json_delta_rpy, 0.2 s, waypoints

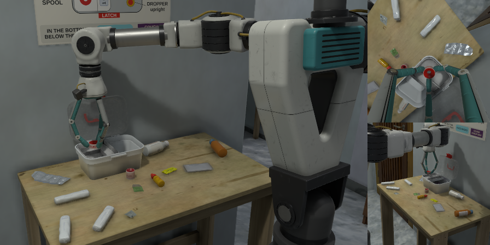R 598 216 109, 0 0 -100, 97 24 0, 28, tips 0 -19 199, 18 11 199, -18 11 199. Base. Camera -397 578 558, 78 -53 -35, -55 -83 3

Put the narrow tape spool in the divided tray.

{"arm": {"position": {"x": 0.4, "y": 0.1, "z": -2.7}, "rotation": {"roll": 0.0, "pitch": -0.3, "yaw": 0.0}, "grip": 0.08, "thumb": {"thumb_x": 0.0, "thumb_y": 9.7, "thumb_z": -3.2}, "index": {"index_x": -13.0, "index_y": -7.5, "index_z": -4.3}, "middle": {"middle_x": 13.6, "middle_y": -7.9, "middle_z": -4.7}}, "base": {"forward": 0.0, "left": 0.1, "turn_left": 0.0}}
